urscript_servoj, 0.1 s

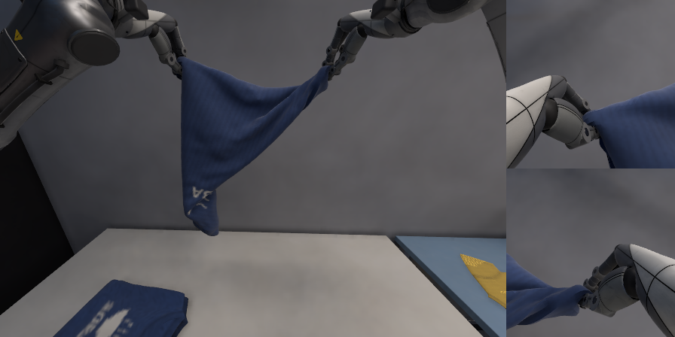R joints 93 62 -18 93 -120 82 -151, 628 -185 762, 68 19 -70, 68 18 71, 0, tips 17 39 135, 25 54 136, 9 57 138, -11 52 132. L joints 95 64 -34 114 55 -80 55, 628 166 762, 68 -19 -70, -68 19 -71, 0, tips 17 -41 135, 26 -54 136, 5 -52 135, -11 -52 131. Torso joints 746. Base. Head 0 20. Camera 149 0 685, 94 0 -34, 0 -100 0
servoj([1.6281, 1.0764, -0.3139, 1.6307, -2.0861, 1.4292, -2.6297]) # right
rq_move(255) # right
set_thumb([0.017, 0.039, 0.135]) # right
set_index([0.025, 0.054, 0.136]) # right
set_middle([0.009, 0.057, 0.138]) # right
set_ring([-0.011, 0.052, 0.132]) # right
servoj([1.6563, 1.1118, -0.5867, 1.9890, 0.9654, -1.4016, 0.9535]) # left
rq_move(255) # left
set_thumb([0.017, -0.041, 0.135]) # left
set_index([0.026, -0.054, 0.136]) # left
set_middle([0.005, -0.052, 0.135]) # left
set_ring([-0.011, -0.052, 0.131]) # left
set_torso([0.746])
set_base([0.000, 0.000, 0.0000])
set_head([-0.0006, 0.3476])

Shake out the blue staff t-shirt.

servoj([1.6277, 1.0758, -0.3142, 1.6296, -2.0863, 1.4283, -2.6306]) # right
set_thumb([0.023, 0.082, 0.113]) # right
set_index([0.019, 0.031, 0.124]) # right
set_middle([0.005, 0.040, 0.129]) # right
set_thumb([0.022, -0.081, 0.114]) # left
set_index([0.018, -0.030, 0.124]) # left
set_middle([0.005, -0.040, 0.128]) # left
set_ring([-0.011, -0.052, 0.132]) # left
set_head([-0.0018, 0.3468])
